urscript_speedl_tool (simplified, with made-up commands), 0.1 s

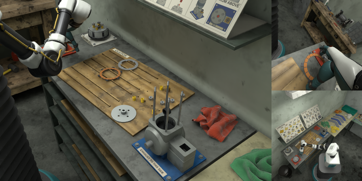R -335 649 1180, 0 100 0, -91 0 41, 96, tips 16 -16 121, 24 129 111, 4 113 123, -16 134 108, -28 101 104. Base. Camera 759, 0 61 79, 100 0 0

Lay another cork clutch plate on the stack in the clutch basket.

speedl(in_tool([-0.106, 0.214, -0.007, -0.08, -0.03, 0.50]), a=5)
rq_move(1)
set_thumb([0.000, 0.000, 0.000])
set_index([0.000, 0.000, 0.000])
set_middle([0.000, 0.000, 0.000])
set_ring([0.000, 0.000, 0.000])
set_little([0.000, 0.000, 0.000])
set_base([0.000, 0.000, 0.00])
